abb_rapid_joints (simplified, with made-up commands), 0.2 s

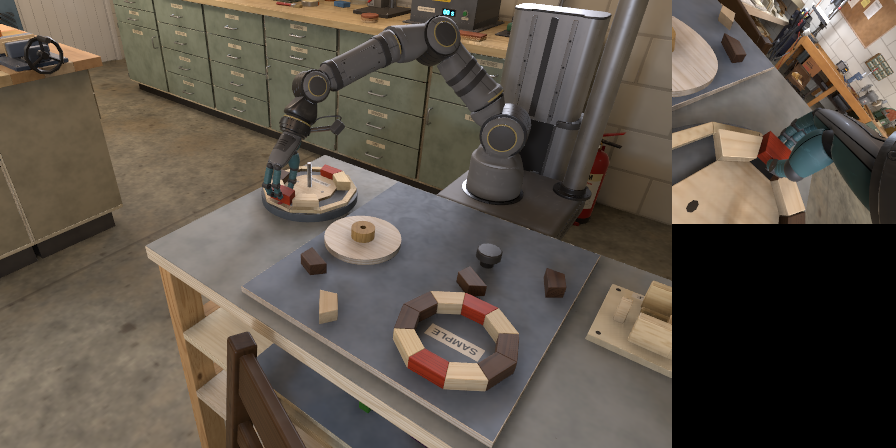R joints -104 -41 -125 83 -14 40 -31, 523 -270 49, 1 1 -100, 100 3 1, 23, tips 12 22 104, 17 57 105, 3 57 105. Torso joints 428. Base. Camera 1136 350 535, -66 -52 -55, -63 78 1
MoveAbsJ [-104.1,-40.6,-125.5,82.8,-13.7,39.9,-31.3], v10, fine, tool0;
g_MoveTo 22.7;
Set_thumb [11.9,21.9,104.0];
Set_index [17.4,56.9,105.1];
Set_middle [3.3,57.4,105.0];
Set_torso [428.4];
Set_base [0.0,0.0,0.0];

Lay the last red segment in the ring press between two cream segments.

MoveAbsJ [-101.6,-40.5,-123.9,84.5,-12.8,39.5,-33.0], v50, fine, tool0;
g_MoveTo 8.0;
Set_thumb [12.7,39.1,99.0];
Set_index [17.1,44.3,101.2];
Set_middle [3.2,51.1,102.9];
Set_base [0.0,-0.1,0.0];
